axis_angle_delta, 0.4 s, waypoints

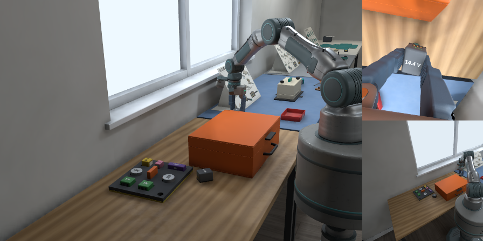R 649 -343 97, 1 0 -100, 100 1 1, 39. Base. Camera -247 1276 685, 58 -75 -32, -80 -60 -3

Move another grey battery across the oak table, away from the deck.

position: -15.6 -3.9 -0.1; rotation: 0.00 0.01 -1.00 26.0; gripper: 3.0
base: 0.0 0.0 0.0
